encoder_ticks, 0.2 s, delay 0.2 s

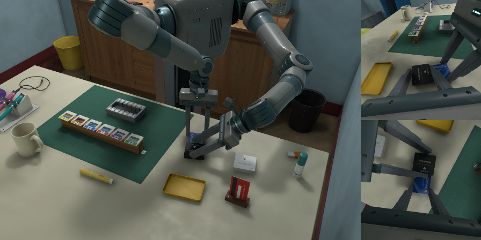R joints -54 144 40 139 80 -59 133, 451 -241 14, 15 -11 -98, -60 -80 0, 53. L joints 75 -6 -79 64 115 -70 113, 524 -292 26, -46 -61 -64, -80 61 0, 64. Torso joints 615. Camera 1205 -728 787, -68 38 -62, 49 87 0
1433,3684,2503,3631,2962,1382,3557,53,2898,1983,1148,2772,3361,1249,3336,64,615

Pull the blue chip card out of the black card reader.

1391,3707,2577,3692,2949,1331,3662,48,2898,1983,1148,2771,3360,1251,3337,58,615
